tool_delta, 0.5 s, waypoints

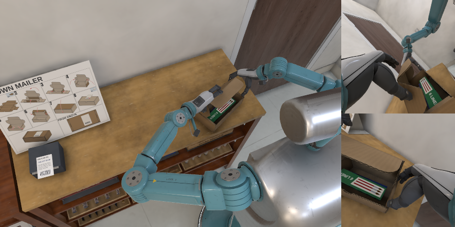R 344 1087 769, -26 93 -27, -67 3 74, 65, tips 12 7 124, 21 87 125, 4 87 125. L 209 1002 647, 48 74 47, -54 68 -50, 89, tips 13 7 123, 21 -97 125, 4 -97 125. Base. Camera 1964, 3 87 50, 100 -3 0

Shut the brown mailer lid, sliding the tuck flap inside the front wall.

R500499507500501499498t507502501i501500501 L493498503503501500476t507482503i500500500m500500500 B500500500
